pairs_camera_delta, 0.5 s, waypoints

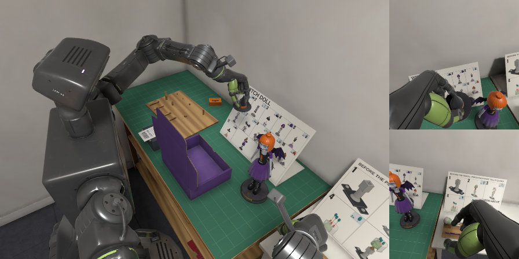R 239 243 636, -14 34 93, 94 -24 23, 17, tips 15 24 124, 16 69 126, 6 43 75, -10 40 66, -21 39 60. L 170 -98 899, 30 89 35, -76 45 -48, 13, tips 16 -27 124, 15 -66 125, 7 -45 63, -10 -43 56, -22 -42 51. Base. Camera 954, -1 -74 -68

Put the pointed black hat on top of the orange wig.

R: position x=+0 y=+0 z=+0 rotation rx=-0.2 ry=-0.2 rz=+0.1 grip=-1 thumb thumb_x=+0 thumb_y=+1 thumb_z=+0 index index_x=+0 index_y=+0 index_z=+0 middle middle_x=+0 middle_y=+0 middle_z=+0 ring ring_x=+0 ring_y=+0 ring_z=+0 little little_x=+0 little_y=+1 little_z=-1 | L: position x=+73 y=+65 z=-58 rotation rx=+0.3 ry=+3.7 rz=+3.1 grip=-13 thumb thumb_x=+1 thumb_y=-9 thumb_z=-2 index index_x=+1 index_y=+9 index_z=-2 middle middle_x=+0 middle_y=+0 middle_z=+0 ring ring_x=+1 ring_y=+1 ring_z=+1 little little_x=+1 little_y=+0 little_z=+1 | base forward=+0 left=+1 turn_left=+0.0
